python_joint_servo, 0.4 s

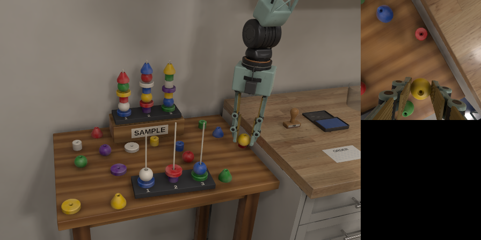R joints -13 45 112 7 25 45, 711 174 111, -5 4 -100, -62 -79 0, 41. Torso joints 253. Base. Camera -197 729 720, 83 -30 -47, -31 -95 5
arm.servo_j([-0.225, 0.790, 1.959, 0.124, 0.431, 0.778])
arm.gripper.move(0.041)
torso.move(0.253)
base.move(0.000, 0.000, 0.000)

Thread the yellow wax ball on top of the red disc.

arm.servo_j([-0.311, 0.707, 1.894, 0.087, 0.597, 0.702])
arm.gripper.move(0.035)
